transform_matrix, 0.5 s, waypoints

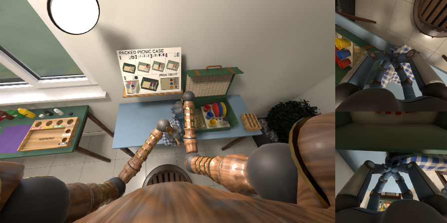R 601 -147 140, 7 25 -97, -70 70 13, 5, tips 0 -13 175, 11 1 173, 2 11 173, -8 -2 172. L 393 -143 140, -1 -42 -91, -90 40 -18, 2, tips 0 11 174, 11 -1 175, 2 -11 174, -9 1 173. Base. Camera 104 -10 1005, 53 -7 -84, -13 -99 0
right matrix: -0.708 -0.702 0.073 0.601 -0.669 0.701 0.248 -0.147 -0.225 0.127 -0.966 0.140; gripper: 0.005; thumb: 0.000 -0.013 0.175; index: 0.011 0.001 0.173; middle: 0.002 0.011 0.173; ring: -0.008 -0.002 0.172
left matrix: -0.435 -0.900 -0.009 0.393 -0.814 0.397 -0.424 -0.143 0.385 -0.177 -0.906 0.140; gripper: 0.002; thumb: 0.000 0.011 0.174; index: 0.011 -0.001 0.175; middle: 0.002 -0.011 0.174; ring: -0.009 0.001 0.173
base: 0.000 0.000 0.000

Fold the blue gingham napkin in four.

right matrix: -0.691 -0.721 0.046 0.600 -0.708 0.688 0.160 -0.129 -0.147 0.078 -0.986 0.120; gripper: 0.000; thumb: 0.000 0.009 0.160; index: -0.019 0.000 0.149; middle: 0.000 -0.018 0.150; ring: 0.018 0.000 0.151
left matrix: -0.434 -0.901 -0.010 0.392 -0.811 0.396 -0.431 -0.128 0.393 -0.179 -0.902 0.120; gripper: 0.000; thumb: 0.000 -0.010 0.158; index: -0.023 0.000 0.147; middle: 0.000 0.021 0.148; ring: 0.022 0.000 0.148
